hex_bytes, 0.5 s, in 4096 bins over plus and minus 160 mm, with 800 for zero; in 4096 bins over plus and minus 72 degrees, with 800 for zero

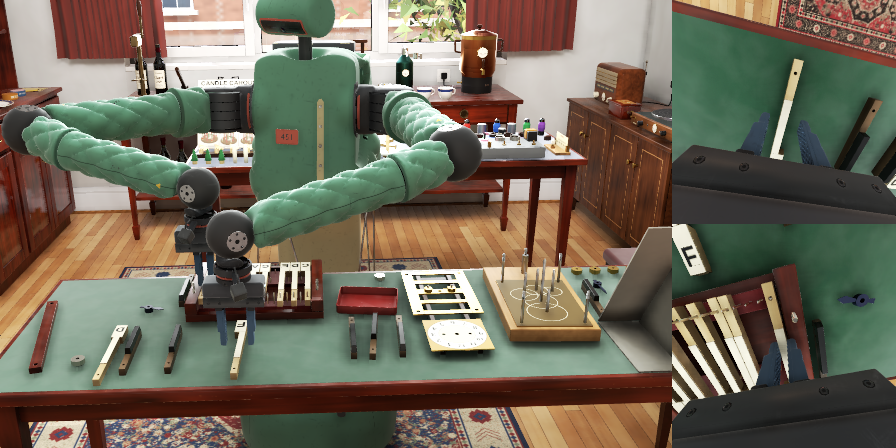R -293 630 1394, 0 100 0, -100 0 -3, 11. L -195 648 1165, 0 100 0, -100 0 -2, 40. Base. Camera 1490, 0 34 94, 100 1 0

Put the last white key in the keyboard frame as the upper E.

800800800800800800FFF7F97FA8F7800800800CCC800800800
